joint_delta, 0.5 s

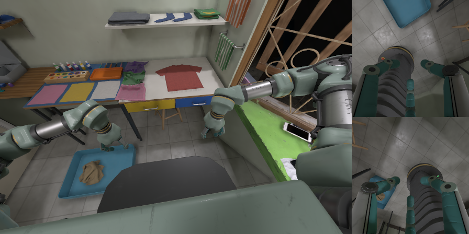R joints 99 47 -123 126 -123 77 57, 384 -227 902, 0 0 -100, -100 -1 0, 51, tips 0 -34 147, 29 17 147, -29 17 147. L joints 63 52 -76 127 -146 115 34, 379 233 901, 0 0 -100, 100 0 0, 52, tips 0 34 147, 29 -17 146, -30 -17 147. Torso joints 411. Base. Head -8 52. Camera 95 -9 1439, 61 -9 -79, -14 -99 0

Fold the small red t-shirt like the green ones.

R500500500500500500500501t500501500i500500500m500500500 L500500500501500501500499t500500500i500500500m500500500 B573492501 E501499
